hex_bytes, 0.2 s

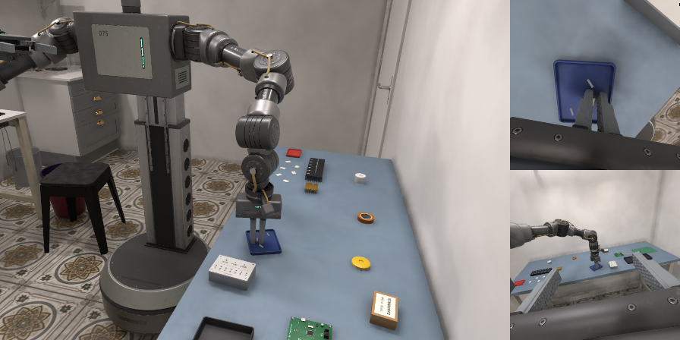R -591 110 993, 92 7 -39, -38 -11 -92, 110. L 26 532 766, 0 100 0, -100 0 2, 9. Camera 549, 2 40 91, 100 -4 0

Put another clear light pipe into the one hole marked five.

800800800800800800000800800800800800800EA1
